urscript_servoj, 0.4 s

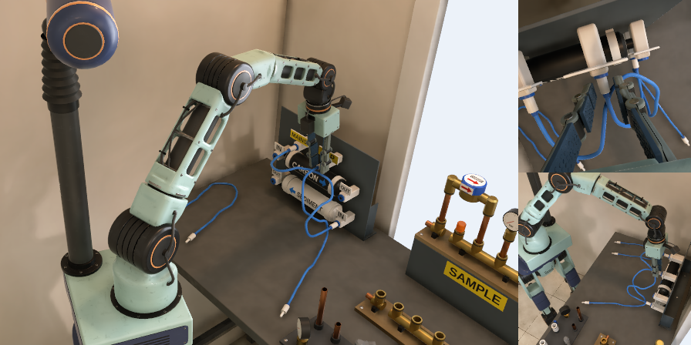R joints -31 36 -4 76 0 58 9, 582 287 238, 16 5 -99, 32 -95 1, 28. Torso joints 419. Base. Camera -206 -1016 1226, 35 75 -56, 92 -39 6
servoj([-0.5366, 0.6314, -0.0665, 1.3283, 0.0077, 1.0182, 0.1534])
rq_move(202)
set_torso([0.419])
set_base([0.000, 0.000, 0.0000])

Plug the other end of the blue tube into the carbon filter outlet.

servoj([-0.5443, 0.5875, -0.0711, 1.3579, 0.0049, 1.0366, 0.1702])
rq_move(201)
